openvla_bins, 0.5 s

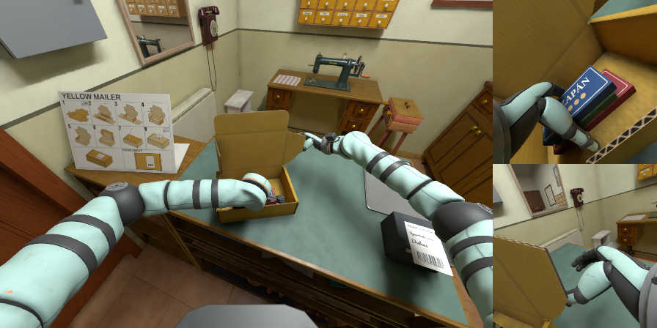R 163 -62 661, -86 40 31, -8 -71 70, 52, tips 12 7 104, 17 72 106, 4 72 105. L 14 119 624, 0 69 72, 15 71 -69, 81, tips 12 10 103, 18 -85 106, 3 -89 105. Base. Head 0 40. Camera 543, 0 -70 -71

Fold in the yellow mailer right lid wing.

128 128 127 128 128 128 167 128 128 128 128 128 128 128 128 128 128 132 132 128 128 128 255 128 128 128 128 127 128 128 128 128 128 128 128 128 128
